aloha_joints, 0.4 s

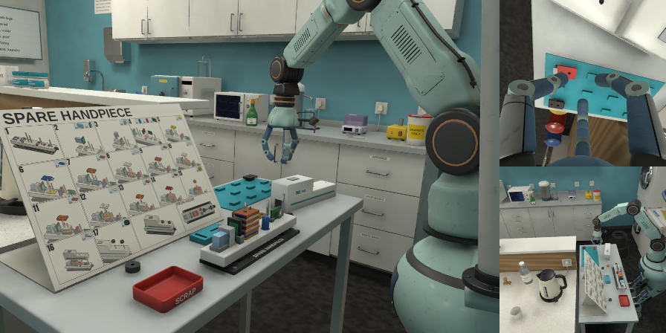R joints 24 27 92 4 54 -101, 475 -213 105, 0 1 -100, 27 96 1, 43, tips 0 -32 146, 24 14 146, -25 14 146. Torso joints 278. Base. Camera -75 800 327, 53 -82 -22, -83 -55 4
[0.420, 0.473, 1.600, 0.076, 0.950, -1.757, 0.30, 0.000, -0.032, 0.146, 0.024, 0.014, 0.146, -0.025, 0.014, 0.146, 0.278, 0.000, 0.000, 0.000]

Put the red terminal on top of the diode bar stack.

[0.467, 0.628, 1.497, 0.073, 0.894, -1.780, 0.32, 0.000, -0.031, 0.146, 0.027, 0.015, 0.147, -0.026, 0.016, 0.146, 0.278, 0.000, 0.000, 0.000]
